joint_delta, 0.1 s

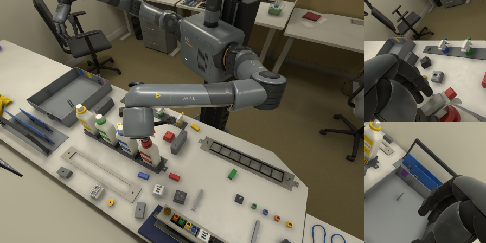R joints 35 89 -4 80 104 -86 -24, 549 -523 321, -1 0 -100, 88 48 -1, 37, tips 16 20 124, 26 73 125, 6 74 125, -13 40 67. L joints 97 76 -84 90 143 -79 -71, 558 210 253, 1 -1 -100, 19 98 -1, 29, tips 17 -24 124, 26 -70 125, 6 -69 125, -13 -40 65. Torso joints 577. Base. Camera 668 582 794, -37 -48 -79, -79 62 0

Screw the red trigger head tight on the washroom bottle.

R500500500500500500500501t500499500i500500500r500500500 L502499502498500497502501t500500500i500500500m500499500r500500501 B500500500
